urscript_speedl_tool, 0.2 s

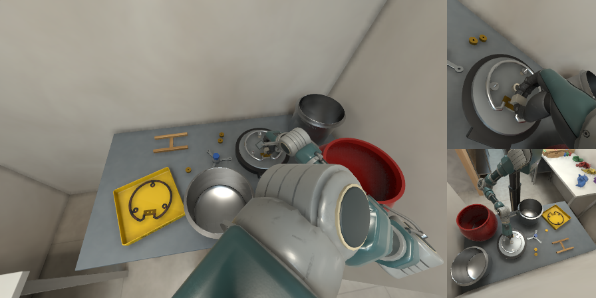R 196 616 412, 0 100 0, -11 0 99, 15, tips 14 33 124, 23 62 125, 6 62 125, -10 43 56, -22 42 51. Base. Head -48 56. Camera 734, 0 83 56, 100 0 0

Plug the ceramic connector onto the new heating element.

speedl(in_tool([-0.016, 0.005, 0.042, 0.00, 0.00, 0.00]), a=5)
rq_move(254)
set_thumb([0.000, 0.000, 0.000])
set_index([0.000, 0.000, 0.000])
set_middle([0.000, 0.000, 0.000])
set_ring([0.000, 0.000, 0.000])
set_little([0.000, 0.000, 0.000])
set_base([0.000, 0.000, 0.00])
set_head([0.00, 0.00])
